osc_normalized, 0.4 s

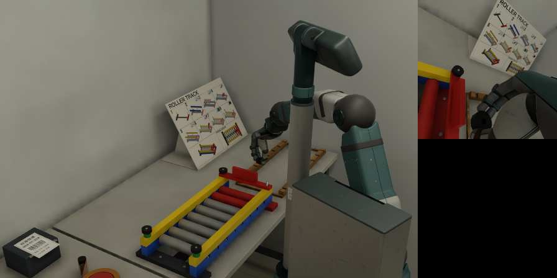R 203 587 184, 0 0 -100, 26 97 0, 24, tips 14 26 124, 24 64 125, 7 66 125. Base. Camera -851 -534 955, 54 73 -41, 79 -61 -2

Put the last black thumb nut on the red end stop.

[-0.006, 0.000, 0.000, 0.000, 0.000, 0.000, 0.82, 0.008, -0.004, -0.002, 0.000, 0.000, 0.000, 0.000, 0.000, 0.000, -0.464, 0.029, -0.216]
